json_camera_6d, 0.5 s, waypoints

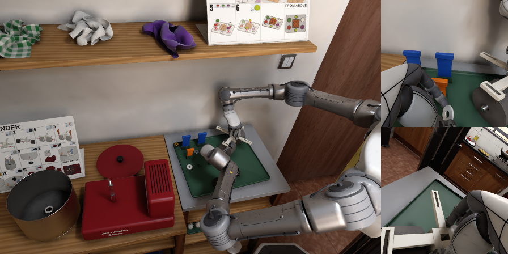R 234 43 1466, -1 73 68, 37 64 -68, 18, tips 15 28 133, 17 77 135, 7 48 68, -11 46 60. L 124 146 1385, 35 39 85, 69 51 -52, 12, tips 15 -31 134, 17 -70 135, 7 -49 67, -11 -46 60. Base. Camera 1915, 7 -73 -67
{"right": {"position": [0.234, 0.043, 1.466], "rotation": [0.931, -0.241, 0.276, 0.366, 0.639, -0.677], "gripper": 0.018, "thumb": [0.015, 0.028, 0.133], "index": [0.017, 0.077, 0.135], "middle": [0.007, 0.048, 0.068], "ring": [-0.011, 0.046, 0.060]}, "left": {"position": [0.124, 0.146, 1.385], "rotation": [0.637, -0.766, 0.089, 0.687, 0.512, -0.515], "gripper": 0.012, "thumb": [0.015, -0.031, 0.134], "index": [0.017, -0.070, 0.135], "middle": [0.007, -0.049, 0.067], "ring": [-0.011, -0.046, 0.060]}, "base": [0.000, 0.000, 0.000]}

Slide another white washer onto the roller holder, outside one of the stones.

{"right": {"position": [0.234, 0.043, 1.466], "rotation": [0.931, -0.240, 0.275, 0.365, 0.640, -0.676], "gripper": 0.004, "thumb": [0.019, 0.068, 0.115], "index": [0.023, 0.034, 0.115], "middle": [0.007, 0.049, 0.068], "ring": [-0.011, 0.046, 0.061]}, "left": {"position": [0.164, 0.139, 1.415], "rotation": [0.338, -0.904, -0.261, 0.816, 0.420, -0.398], "gripper": 0.005, "thumb": [0.016, -0.035, 0.134], "index": [0.016, -0.067, 0.135], "middle": [0.006, -0.047, 0.079], "ring": [-0.011, -0.044, 0.070]}, "base": [0.000, 0.000, -0.001]}
